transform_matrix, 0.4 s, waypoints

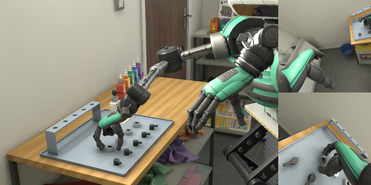R 594 -50 24, 0 0 -100, 92 -38 0, 44, tips 15 17 124, 24 76 125, 7 76 125, -10 40 66, -21 39 59. L 370 363 274, 0 0 -100, -100 0 0, 96, tips 15 12 123, 21 -106 124, 4 -106 125, -13 -107 122, -28 -104 102. Base. Camera 653 1094 636, -14 -93 -34, -99 16 -3
right matrix: 0.384 0.923 -0.001 0.594 0.923 -0.384 0.002 -0.050 0.001 -0.002 -1.000 0.024; gripper: 0.044; thumb: 0.015 0.017 0.124; index: 0.024 0.076 0.125; middle: 0.007 0.076 0.125; ring: -0.010 0.040 0.066; little: -0.021 0.039 0.059
left matrix: -0.001 -1.000 -0.001 0.370 -1.000 0.001 0.000 0.363 0.000 0.001 -1.000 0.274; gripper: 0.096; thumb: 0.015 0.012 0.123; index: 0.021 -0.106 0.124; middle: 0.004 -0.106 0.125; ring: -0.013 -0.107 0.122; little: -0.028 -0.104 0.102
base: 0.000 0.000 0.000

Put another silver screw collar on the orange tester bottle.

right matrix: 0.384 0.923 0.000 0.594 0.923 -0.384 0.002 -0.050 0.002 -0.001 -1.000 0.022; gripper: 0.036; thumb: 0.015 0.022 0.124; index: 0.024 0.072 0.125; middle: 0.007 0.072 0.125
left matrix: -0.001 -1.000 -0.001 0.370 -1.000 0.001 -0.001 0.364 0.001 0.001 -1.000 0.274
